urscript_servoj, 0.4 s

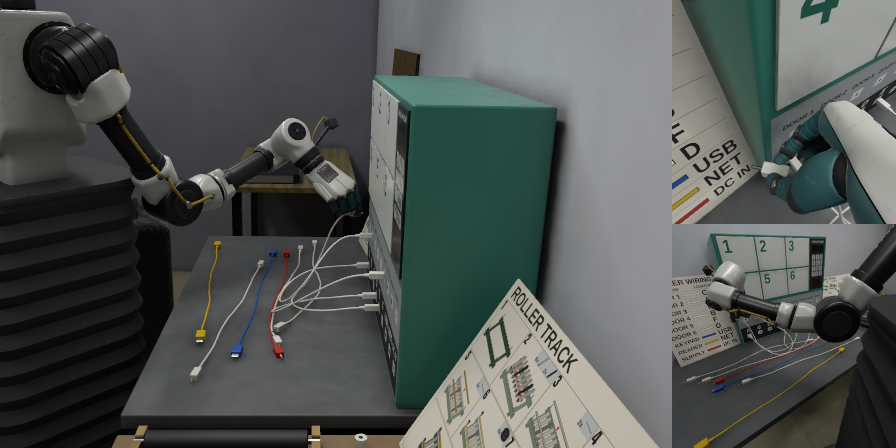R joints 28 -3 80 -40 -85 107, 580 -317 981, 53 -1 -85, -15 -99 -8, 1, tips 16 36 124, 17 58 126, 7 45 63, -10 43 56, -22 42 51. Torso joints 432. Base. Camera -545 -1287 1386, 71 65 -28, 68 -74 2
servoj([0.4929, -0.0559, 1.3970, -0.7040, -1.4868, 1.8622])
rq_move(254)
set_thumb([0.016, 0.036, 0.124])
set_index([0.017, 0.058, 0.126])
set_middle([0.007, 0.045, 0.063])
set_ring([-0.010, 0.043, 0.056])
set_little([-0.022, 0.042, 0.051])
set_torso([0.432])
set_base([0.000, 0.000, 0.0000])

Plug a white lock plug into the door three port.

servoj([0.4830, -0.0649, 1.4153, -0.8412, -1.6569, 2.0790])
rq_move(255)
set_thumb([0.019, 0.051, 0.119])
set_index([0.019, 0.042, 0.120])
set_little([-0.021, 0.041, 0.051])
set_base([0.000, 0.000, 0.0002])
